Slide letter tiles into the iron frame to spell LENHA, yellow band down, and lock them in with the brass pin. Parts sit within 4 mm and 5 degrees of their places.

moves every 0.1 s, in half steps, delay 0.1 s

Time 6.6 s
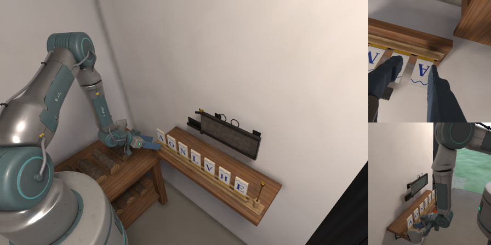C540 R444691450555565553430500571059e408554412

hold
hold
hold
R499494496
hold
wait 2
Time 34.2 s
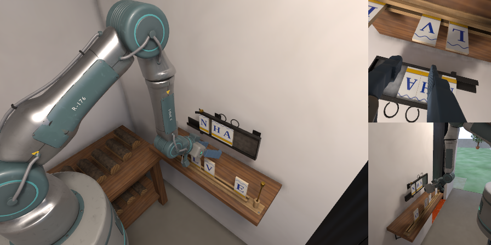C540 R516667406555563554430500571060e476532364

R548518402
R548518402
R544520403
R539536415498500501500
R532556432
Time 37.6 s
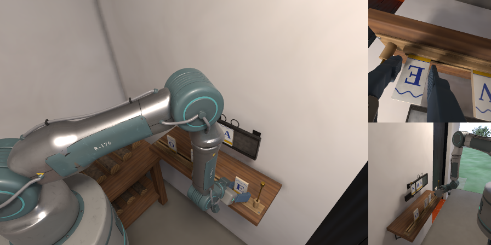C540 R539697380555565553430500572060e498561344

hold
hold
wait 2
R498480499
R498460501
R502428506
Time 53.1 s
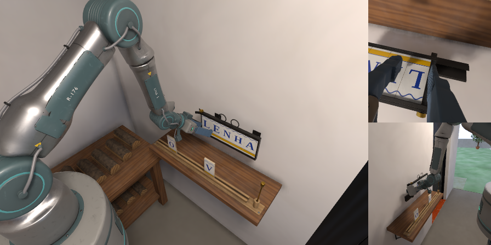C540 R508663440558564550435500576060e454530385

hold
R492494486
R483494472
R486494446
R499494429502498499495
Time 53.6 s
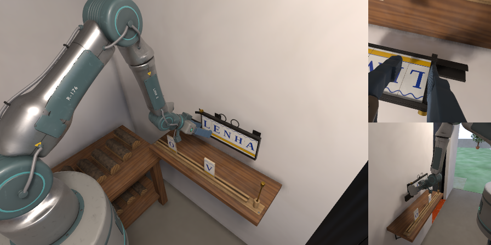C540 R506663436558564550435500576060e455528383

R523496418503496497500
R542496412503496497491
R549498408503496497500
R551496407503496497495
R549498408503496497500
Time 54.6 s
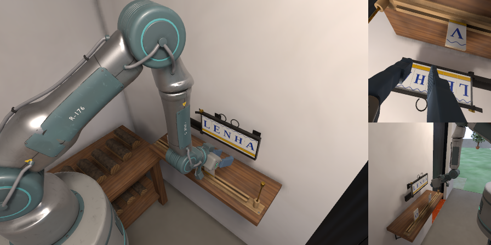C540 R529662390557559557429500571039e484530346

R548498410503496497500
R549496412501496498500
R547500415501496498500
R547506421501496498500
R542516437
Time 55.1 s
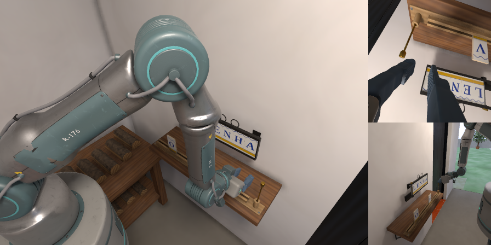C540 R542663366555556561426500567034e492533323

R534520454
R522518475499500498500
R512514486
hold
hold
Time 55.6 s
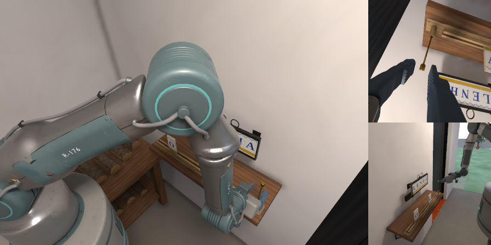C540 R550668357555556562425500566034e495538316

hold
hold
hold
R496498501
R495496504
hold
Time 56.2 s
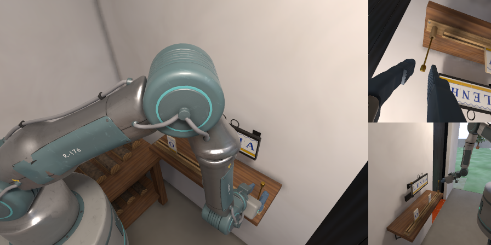C540 R550668357555556562426500567034e495538317

hold
R498498499
R500498500
R507500508
R516502518
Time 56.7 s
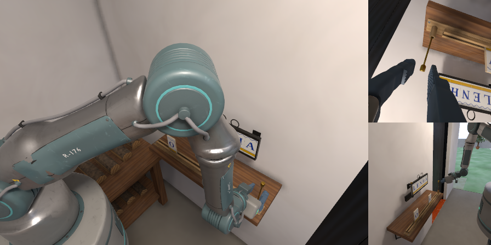C540 R550668358555556562426500567034e495539317

R525504526
R530506531
R530508529
R525510526
R517506516
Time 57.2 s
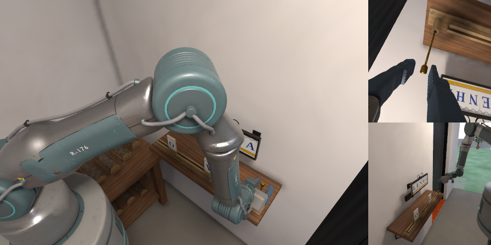C540 R558670365555556562425500567034e497543323

R512500507
R505498503
hold
hold
R498496501500500500474
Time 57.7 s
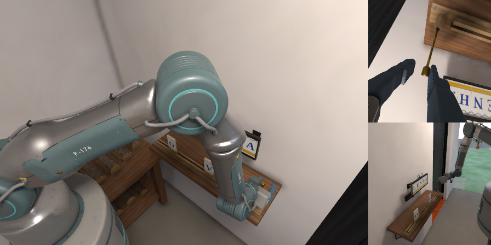C540 R560671366555556562426500567034e497544323

hold
hold
R496498499
hold
hold
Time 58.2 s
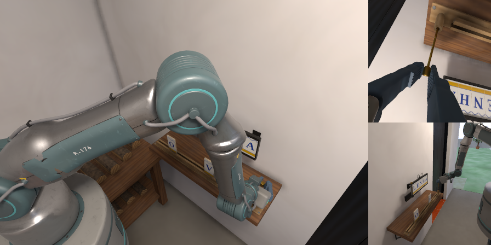C540 R560671366555556562426500567015e497544323

hold
R498482501
R498464501
R496434501
R498412507
R503404524
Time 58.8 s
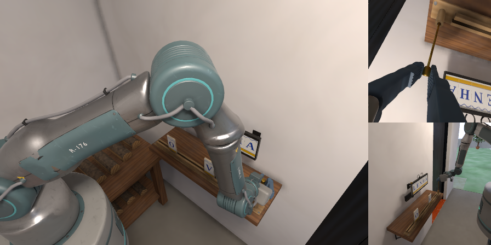C540 R560662366555556562426500567015e492533323

R505410544
R500416561
R487420567
R466428567
R449438568
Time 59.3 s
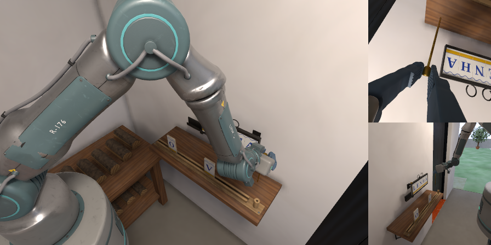C540 R560641378555556561426500567015e482520330

R437446569
R433450568
R433450568
R432452567
R432452567
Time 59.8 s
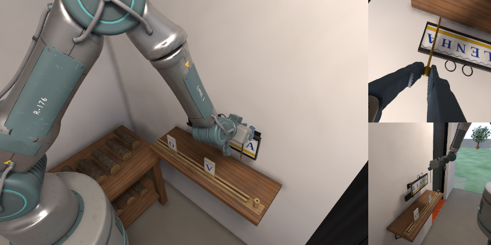C540 R543626398556556561426500567015e464505341

R430452567
R431452569
R433452568
R433450568
R432450567
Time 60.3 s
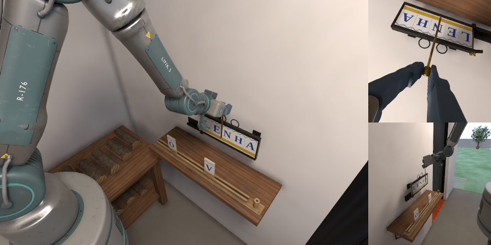C540 R525614416556556561426500567015e447496347

R432452567
R436454565
R446456569
R459462571
R482476566
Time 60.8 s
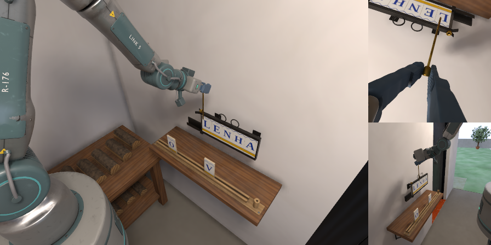C540 R509602434556556561426500567015e433492350

R505488557
R514496540
R511496522
R502496508
hold
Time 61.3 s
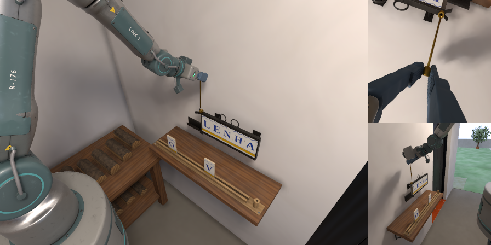C540 R510600446555556562426500567015e434494355

R499496496
hold
hold
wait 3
R500498494
hold
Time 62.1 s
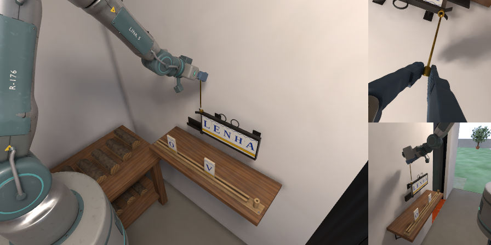C540 R510600446555556562426500567015e435494355

hold
hold
R498502499501500498500
R498508499503500497500
R497514497503500497500
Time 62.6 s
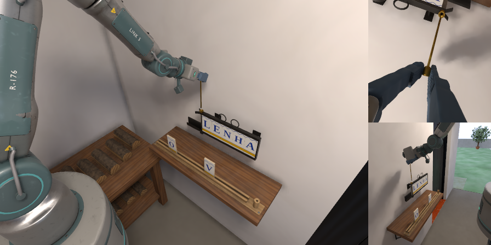C540 R510601446556555562426500567015e435494355

R497516497
R499516498
R499516498
R499518498
R499526496
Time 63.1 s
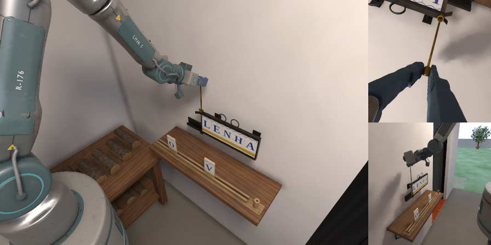C540 R510607446556554563426500567015e437497358

R497542497
R499556496
R498564499
R497564497
R497558497
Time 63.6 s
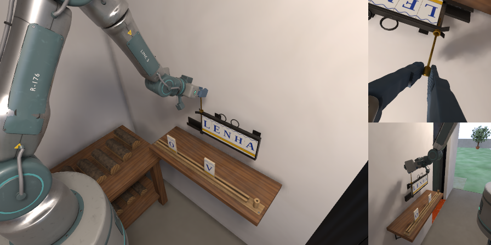C540 R510622446556554563426500567015e444505367

R499552496
R499538496
R497524497
R497508497
hold
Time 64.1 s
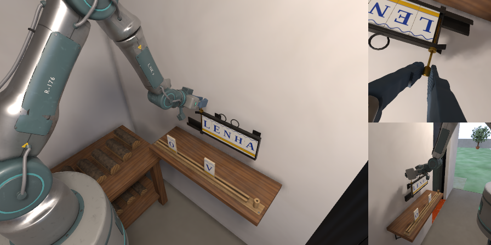C540 R510631446556553563426500567015e448511372

hold
R497498497
R499502496
R499506496
R499510496
R499510496
R499508496
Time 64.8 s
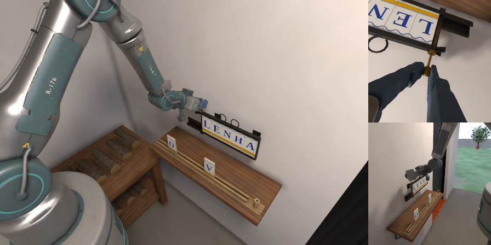C540 R510633446556554563425500567015e449513373

R499508496
R499508496
R499508496
R499508496
R499508496
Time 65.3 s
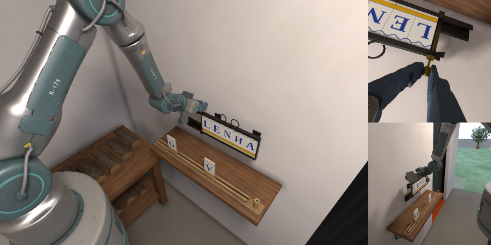C540 R510636446556554563425500567015e450515374

R499506496
hold
hold
R499496496500500500513
hold
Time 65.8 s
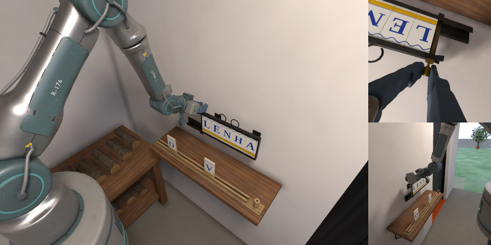C540 R510638446556554563425500567015e450516375

hold
hold
R499496496
R491492492
R483486486500500500518
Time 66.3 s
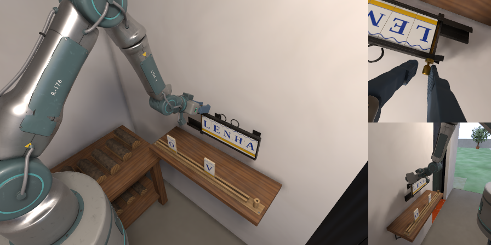C540 R510638446556554563425500567028e450515375

R466488471
R451498454498500501530
R441516449495500504500
R438530454492500509525
R445536464490502509500
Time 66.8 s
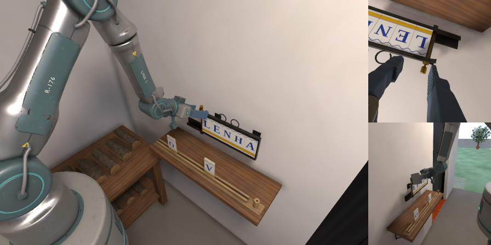C540 R499638436555556561425500567062e446511374

R455532474490500509519
R468522483492500507500
R479512487494500506500
R489506493
hold
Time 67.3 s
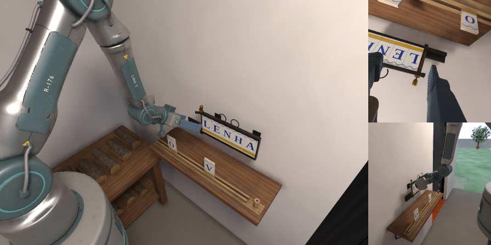C540 R489645432552564557426500567090e443512375

hold
hold
hold
hold
hold
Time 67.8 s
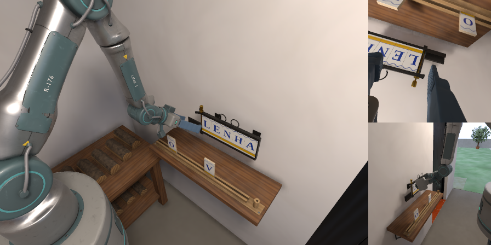C540 R489645431551564557426500567090e443512375

hold
hold
hold
hold
hold
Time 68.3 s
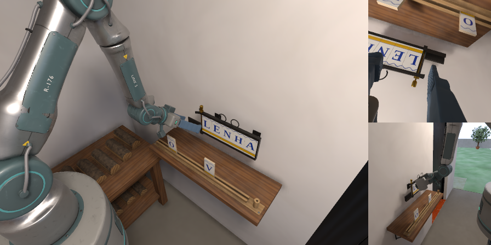C540 R489645431551564557426500567090e443512375

done
